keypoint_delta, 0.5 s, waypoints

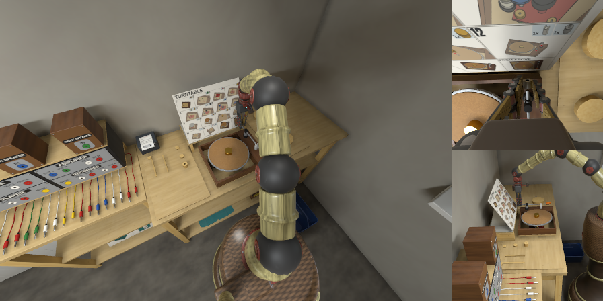R 105 767 782, 0 100 -1, 89 1 45, 21. Base. Camera 900, 0 81 59, 100 0 0

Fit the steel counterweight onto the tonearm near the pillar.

R503498493508499504491499495 B500500500
